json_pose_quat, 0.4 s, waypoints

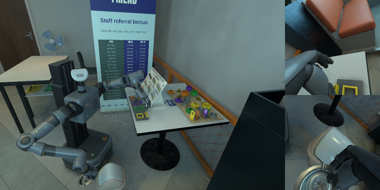R 330 -394 401, -26 -13 -96, 72 63 -28, 0, tips 17 39 123, 24 57 123, 6 52 123, -14 43 56. L 587 -12 877, 0 0 -100, -91 41 0, 96, tips 17 13 122, 29 -106 123, 6 -107 125, -18 -107 121. Base. Camera 851 -926 1484, -24 85 -48, 95 29 5
{"right": {"position": [0.330, -0.394, 0.401], "rotation": [0.089, -0.415, -0.898, 0.116], "gripper": 0.000, "thumb": [0.017, 0.039, 0.123], "index": [0.024, 0.057, 0.123], "middle": [0.006, 0.052, 0.123], "ring": [-0.014, 0.043, 0.056]}, "left": {"position": [0.587, -0.012, 0.877], "rotation": [0.002, -0.544, 0.839, 0.000], "gripper": 0.096, "thumb": [0.017, 0.013, 0.122], "index": [0.029, -0.106, 0.123], "middle": [0.006, -0.107, 0.125], "ring": [-0.018, -0.107, 0.121]}, "base": [0.000, 0.000, 0.000]}

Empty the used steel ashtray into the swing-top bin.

{"right": {"rotation": [0.091, -0.415, -0.898, 0.117], "thumb": [0.017, 0.053, 0.117], "index": [0.024, 0.054, 0.122], "middle": [0.006, 0.042, 0.118], "ring": [-0.013, 0.043, 0.056]}, "left": {"position": [0.588, -0.012, 0.874]}}
